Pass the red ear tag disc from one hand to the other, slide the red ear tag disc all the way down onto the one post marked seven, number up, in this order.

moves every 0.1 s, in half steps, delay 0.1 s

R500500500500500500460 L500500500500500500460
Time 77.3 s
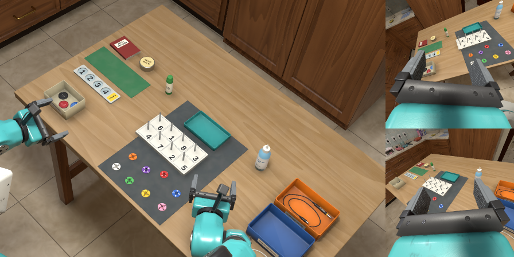C552 R542821449512516598599500488094 L430817493572527564550545426094

R497506507498498500460 L506500501500502500460
R493516519496494501460 L513500506500506498460
R487532536492490501460 L528502510501514496460
R480548554490484502468 L543504514501524494460
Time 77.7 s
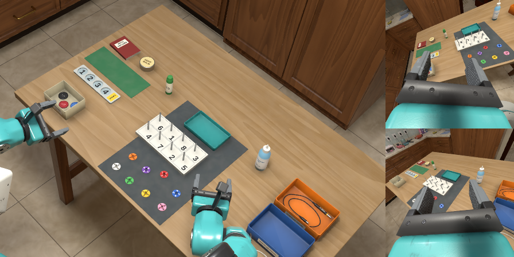C552 R541824452509518598600500491072 L432817494574526562548544424071

R470562567486480502500 L553506516499530494465
R464570570484480500500 L557508516499532494500
R460572569486480500500 L559512513497532496500
R458574567486478500500 L558518511498534498500
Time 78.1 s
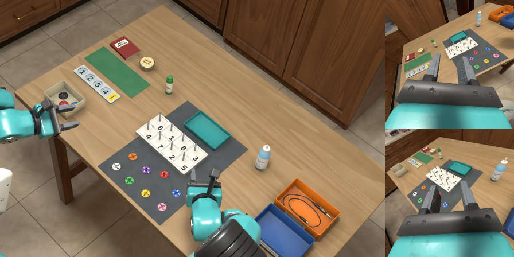C552 R533840469493529595600501507044 L445819498588523541529542414031

R455572562486480498500 L554520510496534501500
R453576560486480498500 L554524510494534501500
R448576557485480496500 L554528506494534503500
R447576553485482496500 L549532505493532507500
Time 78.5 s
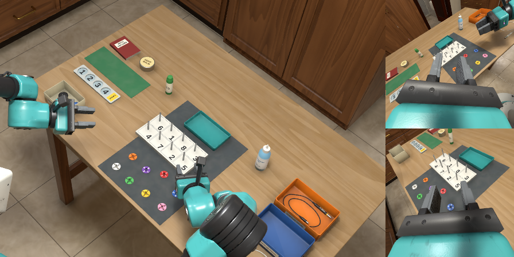C552 R524854480481538590598501521044 L456824500595525519508539408031

R447574549485482496500 L545532505493530509500
R448572544487484496500 L541534506493528509500
R458556533489488496500 L531528503495522509500
R471540521493492497500 L523518503497514507500
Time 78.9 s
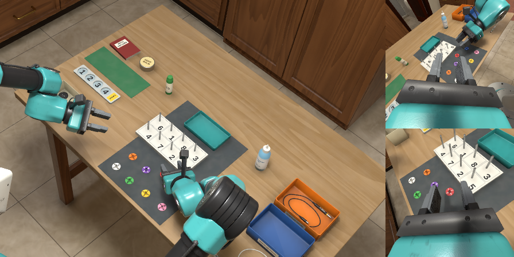C552 R512870491471548583594500533044 L465831501595531496485534407031

R483520511496494499500 L512508500499506504500
L504504501
R500500500 L500500500500500500500
hold
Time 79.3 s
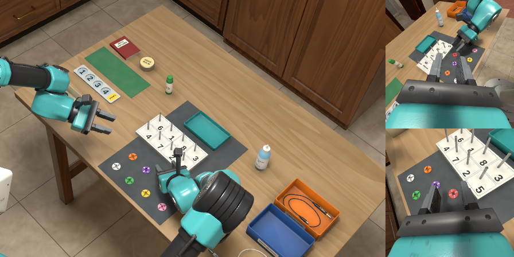C552 R510874493468550580593500536044 L467833501594534491480532408031

R500500500500500500494
R500504502
R499512508
R496524513
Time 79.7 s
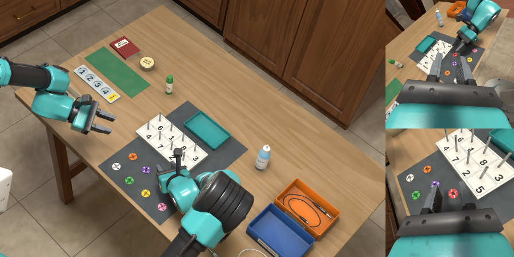C552 R509876494468550580593500536038 L467833501594534491480532408031

R495534519
R496536517
R497530509
R500518502
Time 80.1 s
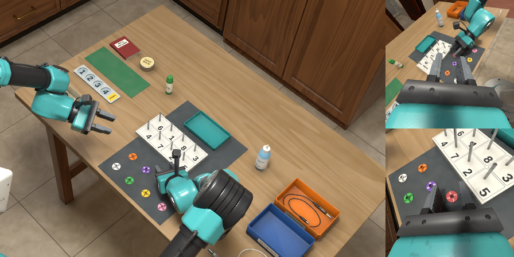C552 R508882497468550580593500537038 L467833501594534491480532408031

R500512502
R500508500
hold
hold
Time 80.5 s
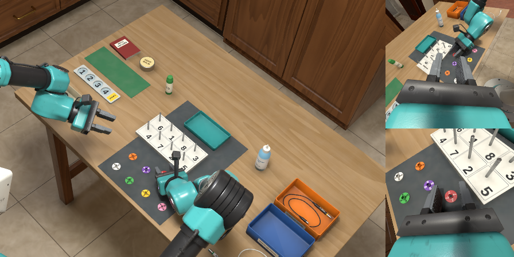C552 R509884497468550581593500536038 L467833501594534491480532408031

R500502500500500500497
hold
R500502500500502500497
hold
R500502500500500500497
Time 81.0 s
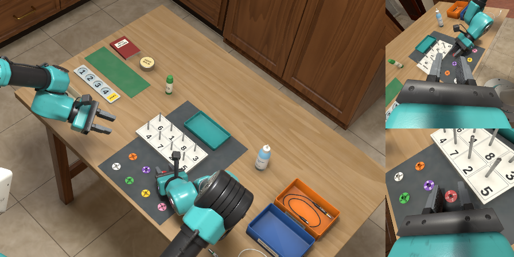C552 R509884497469550581593500536034 L467833501594534491480532408031

hold
R500502500500500500497
hold
R500502500498500498497
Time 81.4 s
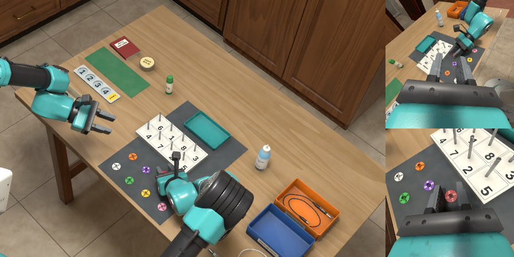C552 R509884497469549581593500536028 L467833501594534491480532408031

hold
R498502500500500500500
hold
hold
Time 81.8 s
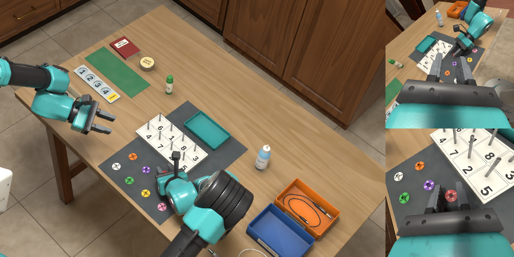C552 R508884497469550581593500536028 L467833501594534491480532408031

R500500500
R500496500 L504506501498504502500
R500486502 L512512502499508504500
R498466502 L523524503497514509500
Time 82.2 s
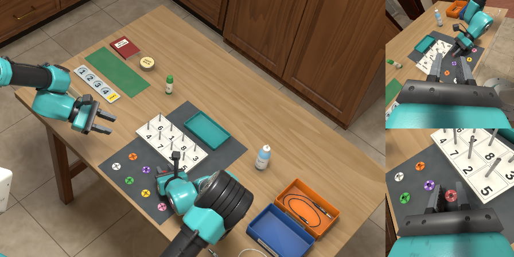C552 R508884497469550581593500536028 L468834501593535489477532408031

R496448503 L529532504496520513500
R493436505500496500500 L535540507495522517500
R487432510500492500500 L536544509495522521500
R482440515500484500500 L536546511497522523500
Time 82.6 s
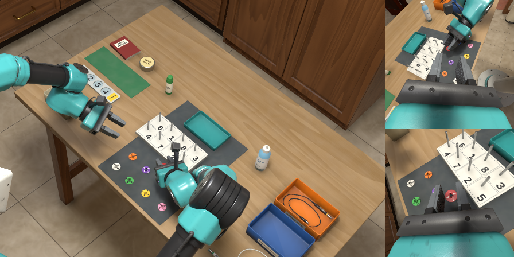C552 R507870498467550580592500539028 L476842503585545472458524412031

R478452516500474500500 L536546511498522525500
R475460520500468500500 L536548513500520526500
R473466520500466500500 L534548513500518526500
R473470520498466500500 L535548517502516528500
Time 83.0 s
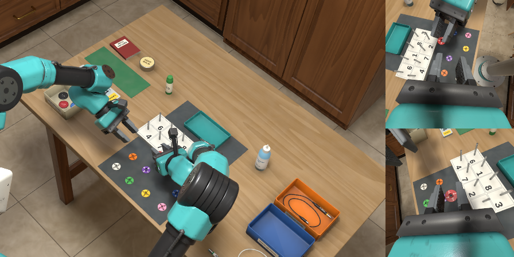C552 R502861502452549572583500555028 L482851505571558461443515419031

R476472518498468500500 L535546517504514528500
R482480513500476498500 L531542517506512527500
R489488508500486498500 L527536516506510525500
R494496503500494500500 L520526513505506517500
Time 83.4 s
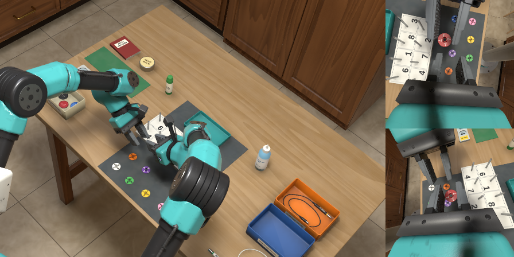C552 R498856505438550561570500571028 L489861509553572456433504426031

R498500500 L513516508503504510500
L507508503501502506500
hold
hold
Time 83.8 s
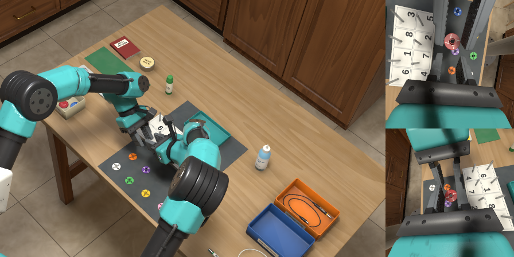C552 R497856505437550560569500572028 L492864510546577455431499428031

L506500497
L511500492
L516500487
L518500487
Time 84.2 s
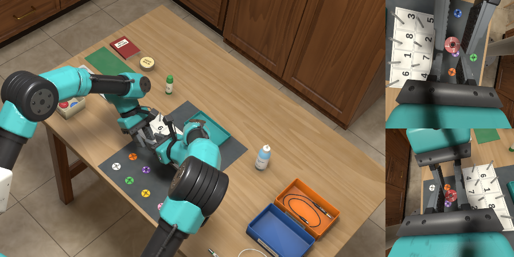C552 R497856505437550560569500572028 L493864509546577455431500428031

L515498490
L509494493
L505494495
L504496497
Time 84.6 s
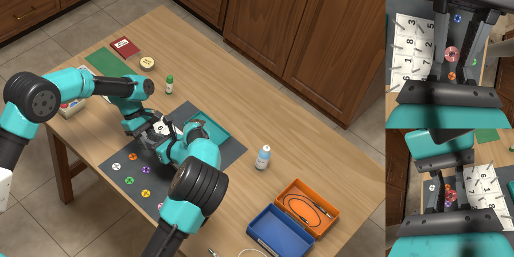C552 R497856505437550560569500572028 L496863507546577455431500428031

L502498498
hold
hold
L500500500500500500497
hold
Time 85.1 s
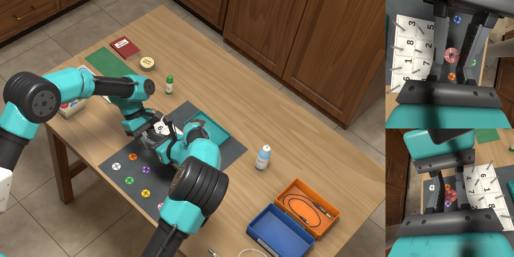C552 R498856505437550560569500572027 L497863507546577456431500428032

L500500500500500500497
hold
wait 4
R500500500500500500513
hold
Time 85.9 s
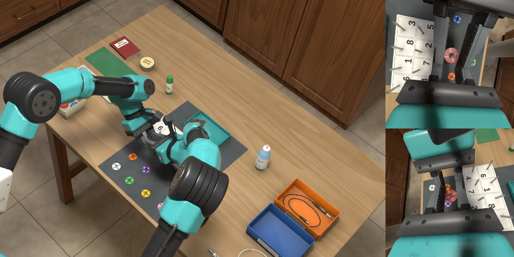C552 R498856505438550560569500572028 L497863507546577456431500428027

hold
hold
hold
hold
R505496495
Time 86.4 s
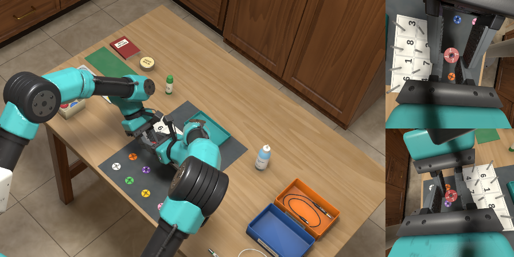C552 R498856505438550560569500572041 L497863507546577456431500428027

R512490488
R526482474498502498500
R538478458493504495500 L500500502
R549476438486510490500 L502500510
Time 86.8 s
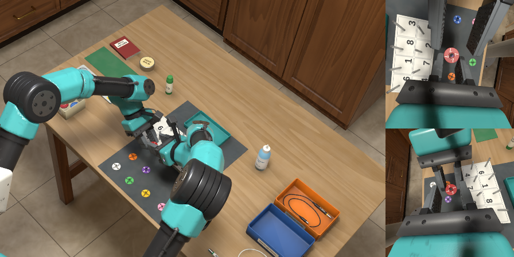C552 R502853501439552560570500572041 L497863507546577456431500428027

R557478424482514487500 L503504522
R561480420479518483500 L508508541
R564480415477518481500 L513510559
R562480416477518481500 L515512569
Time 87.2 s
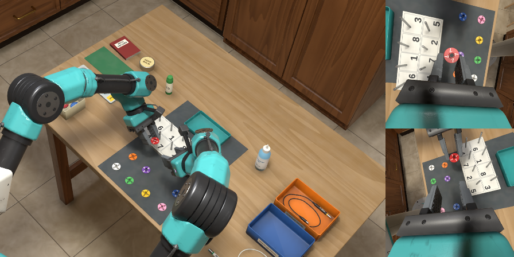C552 R516847482454567558579501562041 L498864516546577455431499428027

R557482422477518481500 L515516569
R542488443484514486500 L511520559
R527492464491508491500 L509524545
R513496482493504495500 L507530531
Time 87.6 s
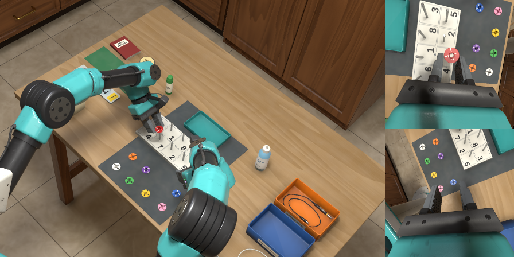C552 R526844469466578553585500553041 L501869529546577455431499428027

L505532517
L502526510
L501516506
L500508502
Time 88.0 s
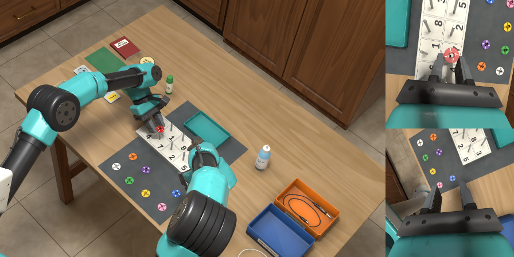C552 R526844469467579552585500553041 L501874531546577456431499428027

hold
L500500500
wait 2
L500504500
L500508500
